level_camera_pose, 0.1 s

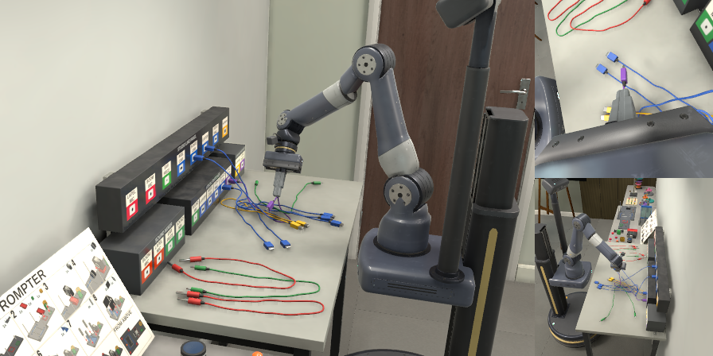R 50 644 1660, -17 82 -55, -95 1 30, 0. Base. Camera 758, 1 34 94, 100 -3 0
R513661665483582445405501530000 B500500500

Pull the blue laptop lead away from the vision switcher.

R516667660503582442400501495000
